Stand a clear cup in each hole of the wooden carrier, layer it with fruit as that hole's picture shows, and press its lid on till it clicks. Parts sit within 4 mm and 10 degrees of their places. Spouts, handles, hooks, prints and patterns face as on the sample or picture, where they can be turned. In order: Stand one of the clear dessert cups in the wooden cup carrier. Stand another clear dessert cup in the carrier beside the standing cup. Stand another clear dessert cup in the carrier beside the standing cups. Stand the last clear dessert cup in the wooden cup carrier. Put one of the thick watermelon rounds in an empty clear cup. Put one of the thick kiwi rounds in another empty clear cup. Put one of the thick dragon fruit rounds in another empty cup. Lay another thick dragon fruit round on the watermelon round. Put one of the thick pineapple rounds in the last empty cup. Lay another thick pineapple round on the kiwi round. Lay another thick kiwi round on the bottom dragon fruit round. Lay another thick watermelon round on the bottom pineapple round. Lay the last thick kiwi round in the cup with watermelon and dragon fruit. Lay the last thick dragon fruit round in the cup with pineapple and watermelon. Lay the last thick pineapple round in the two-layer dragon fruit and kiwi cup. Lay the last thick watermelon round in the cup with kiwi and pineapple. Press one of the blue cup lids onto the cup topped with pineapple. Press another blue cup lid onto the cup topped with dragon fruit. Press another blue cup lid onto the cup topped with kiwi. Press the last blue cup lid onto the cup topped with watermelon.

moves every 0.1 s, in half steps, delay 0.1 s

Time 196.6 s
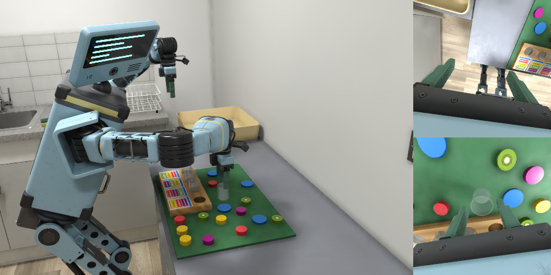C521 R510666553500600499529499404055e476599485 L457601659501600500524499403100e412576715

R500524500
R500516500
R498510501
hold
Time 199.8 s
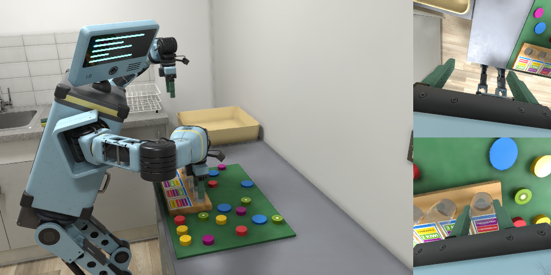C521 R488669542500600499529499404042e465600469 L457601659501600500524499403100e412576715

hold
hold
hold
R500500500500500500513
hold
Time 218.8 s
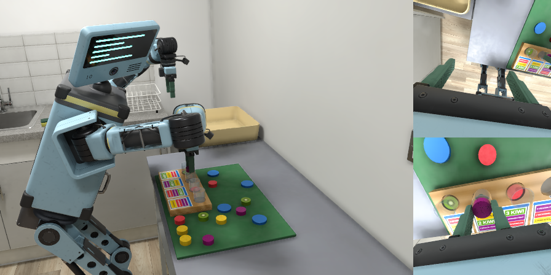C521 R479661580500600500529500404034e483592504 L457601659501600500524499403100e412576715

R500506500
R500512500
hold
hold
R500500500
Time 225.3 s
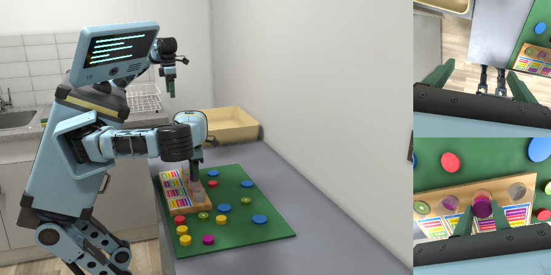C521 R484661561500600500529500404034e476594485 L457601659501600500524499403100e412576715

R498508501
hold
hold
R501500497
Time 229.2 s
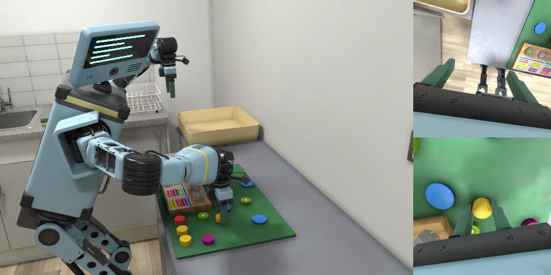C521 R506675515500600499529499404034e455603460 L457601659501600500524499403100e412576715

R466444551
R459448560
R456454567e522474521
R455462568
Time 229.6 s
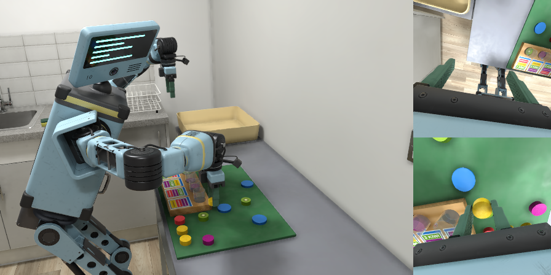C521 R498663527500600499529499404034e458599463 L457601659501600500524499403100e412576715

R455474568
R457492564
R470508544
R485518521
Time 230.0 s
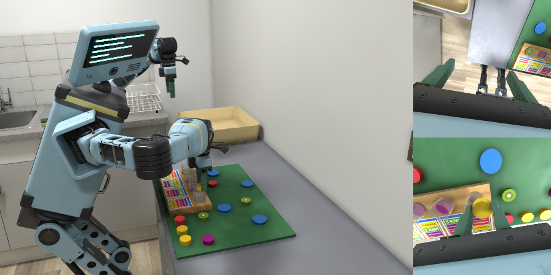C521 R489659541500600499529499404034e464596469 L457602659501600500524499403100e412576715

R494514506
R500506500
hold
hold
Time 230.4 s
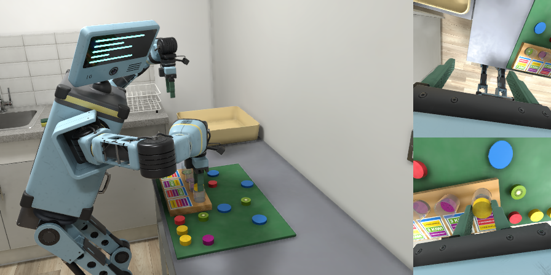C521 R488661542500600499529499404034e464597469 L457601659501600500524499403100e412576715

R500506500
R501510502
R501508502
R500504500
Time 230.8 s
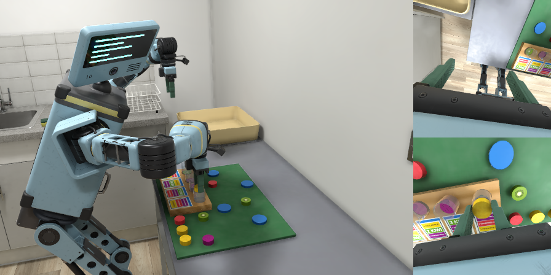C521 R488663542500600499529499404034e465598469 L457601659501600500524499403100e412576715

hold
hold
R500500500500500500514
hold
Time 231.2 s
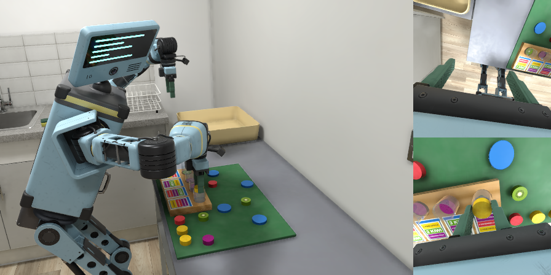C521 R488663542500600499529499404044e465598469 L457601659501600500524499403100e412576715

hold
hold
R499498498
R498490492500496500500
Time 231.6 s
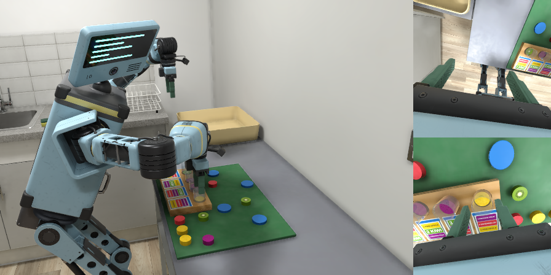C521 R488663542500600499529499404048e465598469 L457601659501600500524499403100e412576715

R495484480500490500500
R485486453500480500500
R473496425500472500500
R469506411500468500500
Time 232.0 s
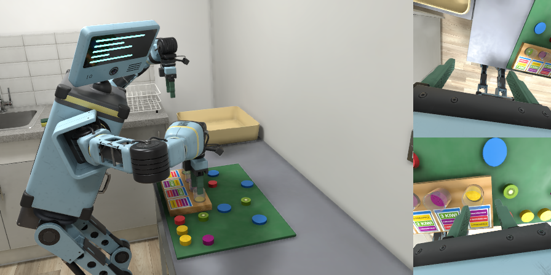C521 R485660533500600499542499409048e456599461 L457602659501600500524499403100e412576715

R468516405500466500500
R470522406500466500500
R470528408500466500500
R471534414500466500500
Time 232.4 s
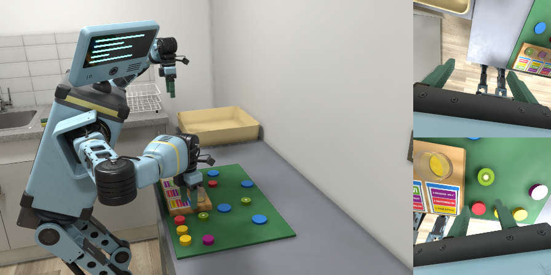C521 R479665512500600500563500422048e435606448 L457601659501600500524499403100e412576715

R475540424500468500500
R482538452500474500500
R492530479498478501500
R499518494
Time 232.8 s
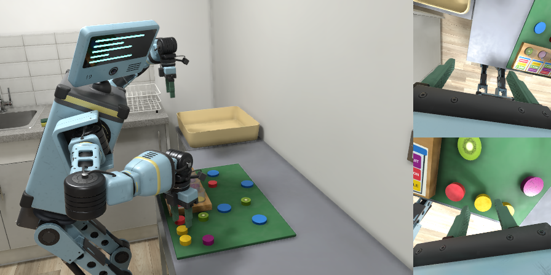C521 R474672501500600500577500437048e423609444 L457601659501600500524499403100e412576715

R502506499499496498500
hold
R500500500500500500500
R500502500
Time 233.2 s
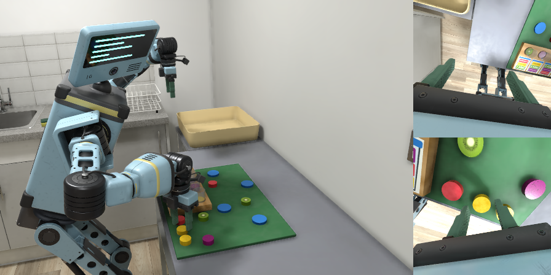C521 R474673501500600499579499438048e423609444 L457601659501600500524499403100e412576715

R500512500
R498522501
R498524501
R500518500
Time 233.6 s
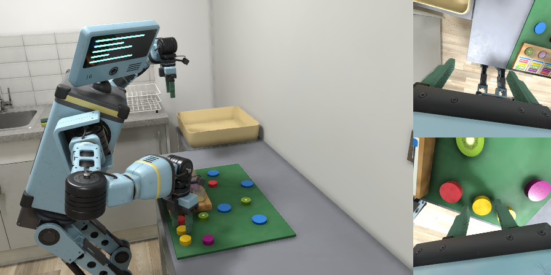C521 R474677501500600499579500438048e424609444 L457601659501600500524499403100e412576715

hold
R500502500
R500500500500500500485
hold
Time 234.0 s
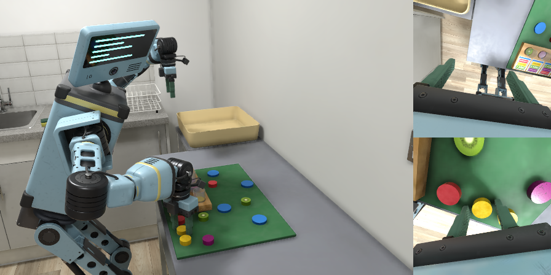C521 R474678501500600499579500438046e424609444 L457601659501600500524499403100e412576715

hold
hold
R500498500
R499484503e496504500
R500468512e504502502
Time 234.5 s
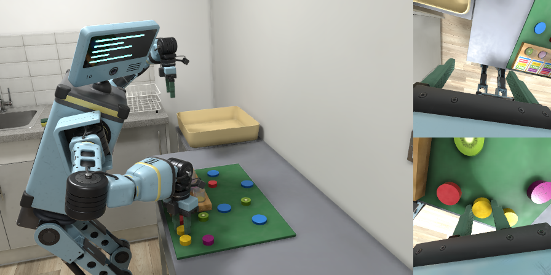C521 R474678501500600499579500438034e424610444 L457602659501600500524499403100e412576715

R500450535e526494508
R502440564
R501446591
R499460606
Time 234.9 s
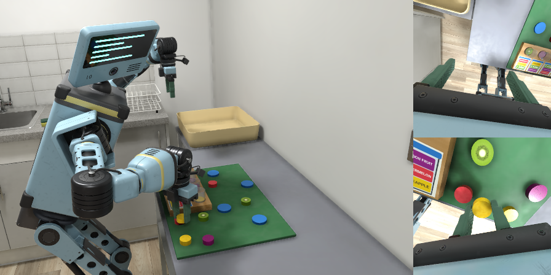C521 R475667511500600499578499438034e435606448 L457601659501600500524500403100e412576715

R498472611e611458559
R497480614e612454572
R500484615e606458585
R500488615e599466597
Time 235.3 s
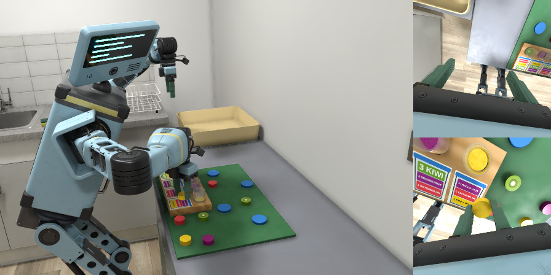C521 R474661535500600499578499438034e458597463 L457602659501600500524500403100e412576715

R500490615e590472605
R498494616e578474609
R498494616e568478615
R498494616e557484617
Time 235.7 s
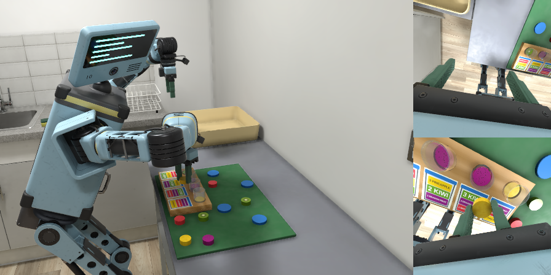C521 R474659560500600499578500438034e476592487 L457601659501600500524500403100e412576715

R500498615e546488617
R501500617
R499502613
R499506606
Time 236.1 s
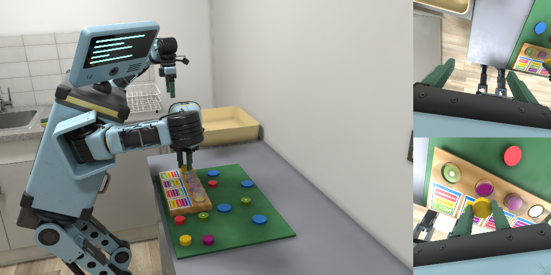C521 R474659585500600499578500438034e484590512 L457601659501600500524500403100e412576715

R500510577
R500514547
R500510519
hold
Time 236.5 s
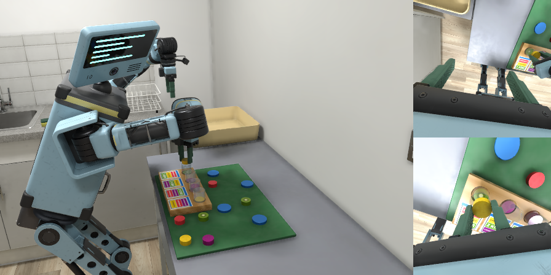C521 R474661599500600500578500438034e486592524 L457601659501600500524499403100e412576715

hold
hold
R499506498
R499510498500500500514
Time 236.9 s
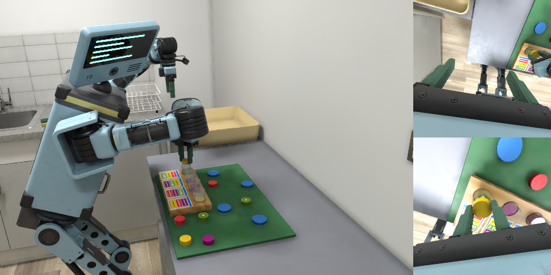C521 R474661600500600500579500438034e486593524 L457601659501600500524499403100e412576715

R499508498
hold
hold
R502498499
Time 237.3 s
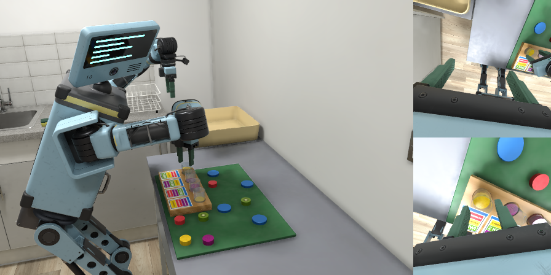C521 R474663599500600500579500438048e486593524 L457601659501600500524499403100e412576715

R506490494
R515480486e497484483
R536478466e495482461
R556486445
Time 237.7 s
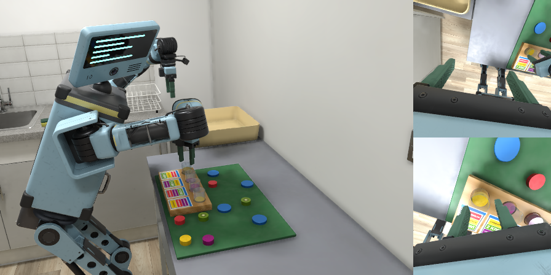C521 R476660597500600500579500438048e485591520 L457602659501600500524499403100e412576715

R569496432
R573508427
R575512426
R573516427e487512440
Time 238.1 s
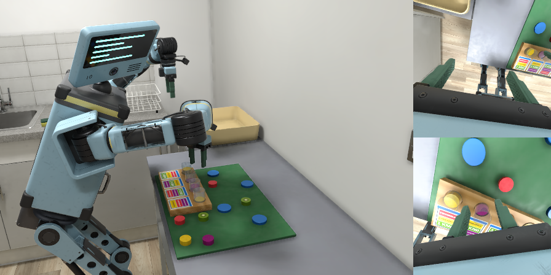C521 R491660583500600500578500438048e483594504 L457602659501600500524499403100e412576715

R573520427e486512446
R573522427e486516450
R571524428e488516461
R573522427e488516465
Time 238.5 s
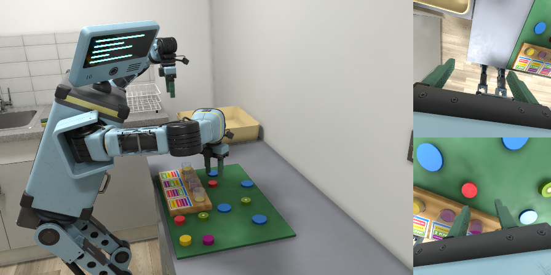C521 R506664567500600500579500438048e480597494 L457602659501600500524499403100e412576715

R574520429e488514470
R571526428e491516477
R570522431
R565522437
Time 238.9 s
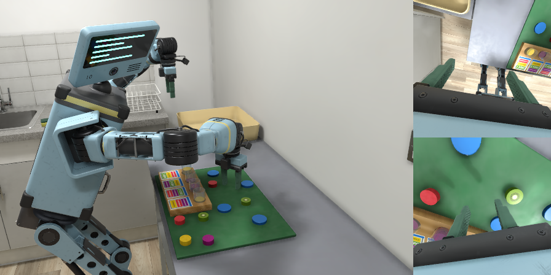C521 R522669551500600499579500438048e478600489 L457601659501600500524499403100e412575715

R545524454
R527516474
R513508490
hold
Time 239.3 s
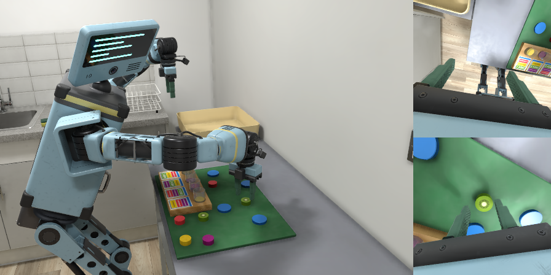C521 R530673542500600499579500438048e478603488 L457602659501600500524499403100e412576715

hold
R498500501
R498502501
R499514498
R499524498
